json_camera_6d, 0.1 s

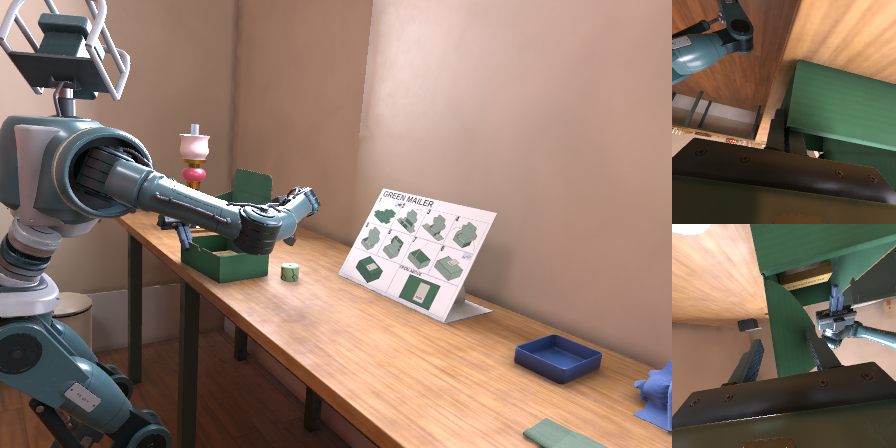R -203 -7 1448, -61 23 76, -77 7 -64, 60. L -440 66 1503, 39 84 -37, 75 -6 65, 3. Base. Camera 1226, 8 -98 -19
{"right": {"position": [-0.203, -0.007, 1.448], "rotation": [0.199, 0.970, -0.140, -0.768, 0.066, -0.637], "gripper": 0.060}, "left": {"position": [-0.440, 0.066, 1.503], "rotation": [-0.531, 0.533, 0.659, 0.755, -0.056, 0.654], "gripper": 0.003}, "base": [0.000, 0.000, 0.000]}

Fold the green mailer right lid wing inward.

{"right": {"position": [-0.203, -0.007, 1.449], "rotation": [0.198, 0.970, -0.142, -0.771, 0.065, -0.633], "gripper": 0.060}, "left": {"position": [-0.439, 0.066, 1.502], "rotation": [-0.521, 0.541, 0.661, 0.762, -0.055, 0.645], "gripper": 0.000}, "base": [0.000, 0.000, 0.000]}
